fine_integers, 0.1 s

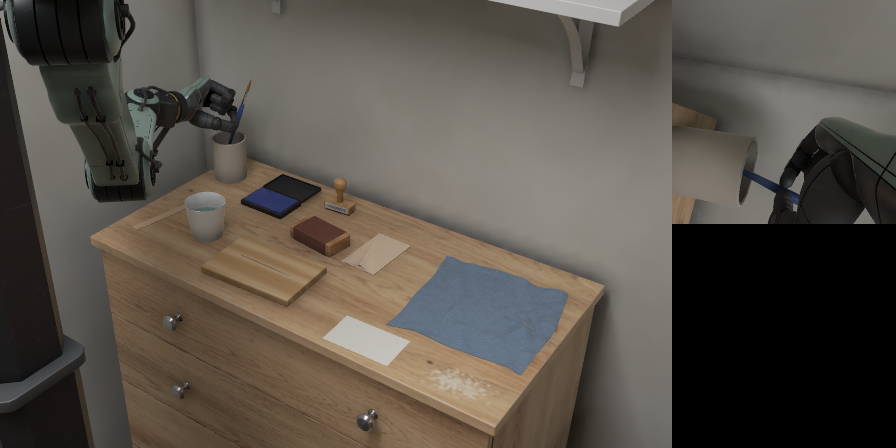R 747 348 140, 68 -58 -44, 71 68 19, 0, tips 22 42 129, 25 65 131, 8 54 76, -14 52 67. Camera -540 -822 936, 70 49 -52, 58 -81 1
74745,34754,13986,9090,18288,-3109,0,2237,4169,12859,2470,6536,13117,810,5390,7558,-1350,5220,6737

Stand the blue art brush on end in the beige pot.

74563,35071,12213,9051,18402,-3074,0,2294,4664,12662,2583,5911,12766,811,5309,7625,-1349,5228,6739
